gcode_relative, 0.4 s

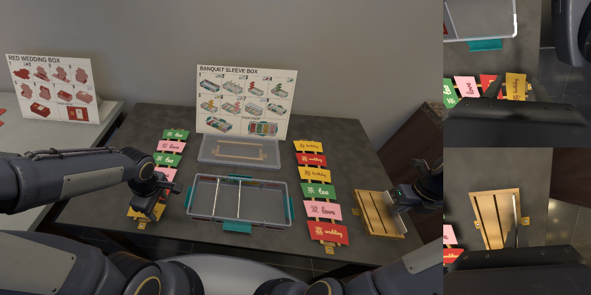R 378 -517 46, -1 0 -100, 1 -100 0, 3. L 276 240 78, 0 0 -100, -99 14 0, 62. Base. Camera 49 10 655, 65 9 -76, 13 -99 0

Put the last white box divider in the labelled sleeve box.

T1 G91 G1 X-0.4 Y0.3 Z7.9 A0.0 B0.0 C0.0 S0.0
